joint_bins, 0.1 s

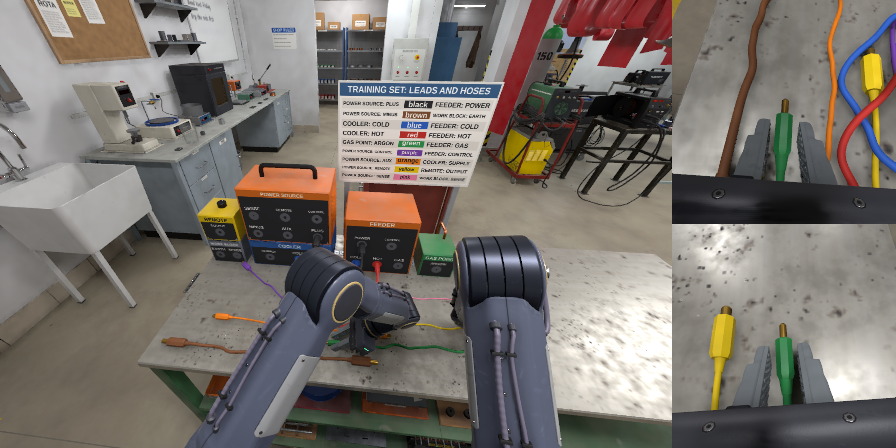R joints -22 51 -47 108 -63 33 134, 444 -430 17, 4 -70 -71, -100 -6 0, 22. L joints -43 67 -8 84 -38 81 156, 419 43 17, -4 70 -71, 100 6 0, 23. Torso joints 511. Base. Camera 60 7 690, 80 8 -59, 10 -100 0

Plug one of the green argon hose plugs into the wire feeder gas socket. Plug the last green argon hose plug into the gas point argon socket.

128 128 128 128 128 128 128 0 128 128 128 128 128 128 128 0 128 128 128 128
